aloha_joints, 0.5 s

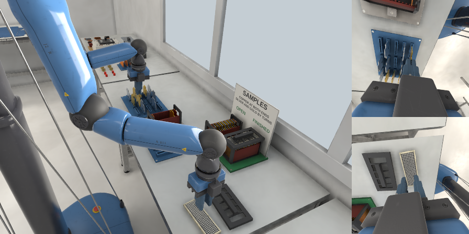R joints 36 6 82 0 -88 47, 396 -447 881, 0 0 -100, -99 -12 0, 20. L joints -4 -4 104 -6 -103 -86, 400 214 941, -5 10 -99, -100 -1 5, 2. Torso joints 845. Base. Camera 122 -825 1478, 36 76 -54, 91 -41 2
[-0.073, -0.070, 1.815, -0.099, -1.799, -1.505, 0.02, 0.632, 0.105, 1.433, 0.001, -1.537, 0.823, 0.22, 0.845, 0.000, 0.000, 0.000]

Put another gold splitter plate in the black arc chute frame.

[-0.181, 0.104, 1.721, 0.001, -1.826, -1.361, 0.00, 0.633, 0.105, 1.434, 0.001, -1.537, 0.823, 0.22, 0.845, 0.000, 0.000, 0.000]
